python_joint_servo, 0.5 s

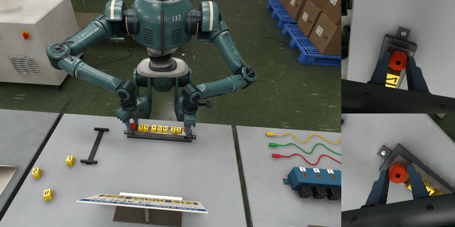R joints 83 39 -103 107 -100 75 -155, 414 -139 58, -1 1 -100, -72 70 1, 33. L joints 55 30 -67 101 -119 98 152, 438 114 58, 1 0 -100, 100 -1 1, 28. Torso joints 467. Base. Camera 1100 9 822, -71 3 -71, 2 100 2
right.servo_j([1.446, 0.672, -1.797, 1.871, -1.746, 1.308, -2.709])
right.gripper.move(0.033)
left.servo_j([0.964, 0.530, -1.169, 1.760, -2.076, 1.712, 2.644])
left.gripper.move(0.028)
torso.move(0.467)
base.move(0.000, 0.000, 0.000)

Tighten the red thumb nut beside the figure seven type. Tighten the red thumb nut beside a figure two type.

right.servo_j([1.443, 0.673, -1.794, 1.873, -1.749, 1.309, -2.655])
right.gripper.move(0.023)
left.servo_j([0.969, 0.533, -1.176, 1.761, -2.071, 1.706, 2.595])
left.gripper.move(0.023)
